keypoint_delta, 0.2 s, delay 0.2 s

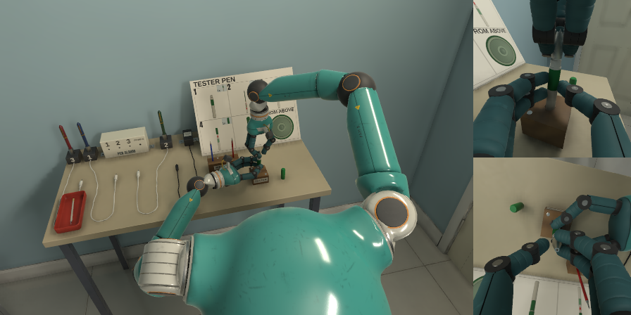R 41 736 948, 1 100 0, -91 1 -42, 7, tips 0 -12 144, 12 11 146, -12 12 146. L 28 792 946, 87 5 50, 50 0 -87, 8, tips 0 14 145, 12 -11 147, -12 -12 146. Base. Camera 863, -4 62 78, 100 6 0

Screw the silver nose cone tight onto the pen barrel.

R496500501487500526515500477t500495501i500506501m500506500 L499500500497500507505500492t500485494i500512495m500510496 B500500500
